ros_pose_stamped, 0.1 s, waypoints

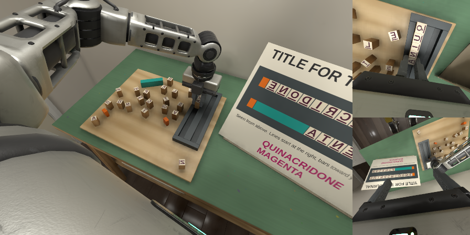R 402 28 463, 0 0 -100, 0 100 0, 110. L 485 182 51, 0 0 -100, 9 -100 0, 17. Base. Head 32 53. Camera 103 38 496, 51 31 -80, 52 -85 0
right_pose: {position: {x: 0.4020, y: 0.0279, z: 0.4630}, orientation: {x: 0.000, y: 1.000, z: 0.000, w: 0.000}}
right_gripper: {position: 0.1100}
left_pose: {position: {x: 0.4852, y: 0.1816, z: 0.0508}, orientation: {x: -0.999, y: -0.047, z: 0.000, w: 0.002}}
left_gripper: {position: 0.0170}
base: {forward: 0.0000, left: 0.0000, turn_left: 0.000}
head: {pan: 0.550, tilt: 0.932}

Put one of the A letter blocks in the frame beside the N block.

right_pose: {position: {x: 0.4024, y: 0.0281, z: 0.4629}, orientation: {x: 0.000, y: 1.000, z: 0.000, w: 0.000}}
left_pose: {position: {x: 0.4860, y: 0.1816, z: 0.0508}, orientation: {x: -0.999, y: -0.052, z: 0.002, w: 0.000}}
left_gripper: {position: 0.0280}
head: {pan: 0.545, tilt: 0.916}
